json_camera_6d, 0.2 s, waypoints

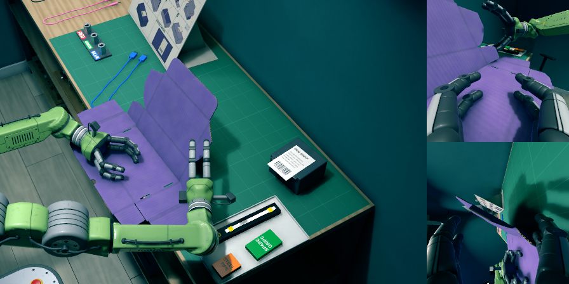R -36 61 1471, -2 -66 75, 0 75 66, 126, tips 18 -74 147, 18 74 147, -18 74 146, -18 -74 147. L -248 64 1577, 85 49 -18, -48 60 -64, 60, tips 18 38 147, 18 -38 147, -18 -36 146, -18 38 147. Base. Camera 2033, 0 -68 -73
{"right": {"position": [-0.036, 0.061, 1.471], "rotation": [1.000, -0.014, 0.012, 0.002, 0.751, 0.660], "gripper": 0.126, "thumb": [0.018, -0.074, 0.147], "index": [0.018, 0.074, 0.147], "middle": [-0.018, 0.074, 0.146], "ring": [-0.018, -0.074, 0.147]}, "left": {"position": [-0.248, 0.064, 1.577], "rotation": [0.200, -0.632, -0.748, -0.482, 0.602, -0.637], "gripper": 0.060, "thumb": [0.018, 0.038, 0.147], "index": [0.018, -0.038, 0.147], "middle": [-0.018, -0.036, 0.146], "ring": [-0.018, 0.038, 0.147]}, "base": [0.000, 0.000, 0.000]}

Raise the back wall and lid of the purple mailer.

{"right": {"position": [-0.063, 0.052, 1.462], "rotation": [0.997, -0.047, 0.054, -0.001, 0.748, 0.664], "gripper": 0.126, "thumb": [0.018, -0.074, 0.147], "index": [0.018, 0.075, 0.146], "middle": [-0.018, 0.074, 0.146], "ring": [-0.018, -0.074, 0.147]}, "left": {"position": [-0.249, 0.075, 1.584], "rotation": [0.231, -0.639, -0.733, -0.491, 0.574, -0.655], "gripper": 0.060, "thumb": [0.018, 0.037, 0.147], "index": [0.018, -0.038, 0.147], "middle": [-0.018, -0.048, 0.148], "ring": [-0.018, 0.038, 0.147]}, "base": [0.000, 0.000, 0.000]}
